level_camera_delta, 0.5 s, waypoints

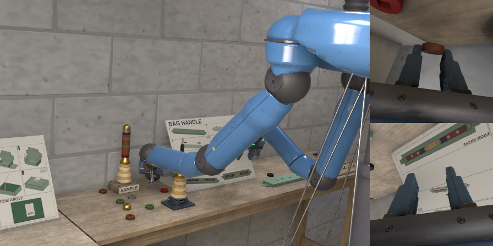R 290 494 1821, -16 81 56, -96 0 -26, 43. L -84 575 1716, 4 62 78, -100 0 5, 30. Base. Camera 622, 2 20 98, 100 -8 0

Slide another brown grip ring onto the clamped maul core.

R500500500 L496359382500469500495 B500500500
